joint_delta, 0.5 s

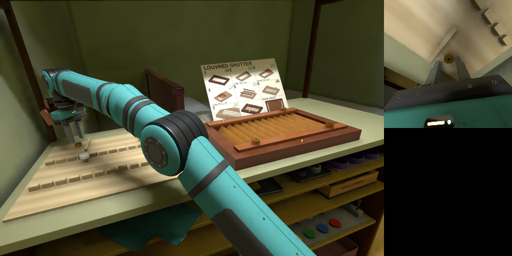R joints -50 46 37 0 97 -19, 705 765 47, 0 0 -100, -93 36 -1, 35. Base. Camera -43 322 346, 93 -2 -37, -4 -100 -7

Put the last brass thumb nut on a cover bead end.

R499489545500466488500 B500500500
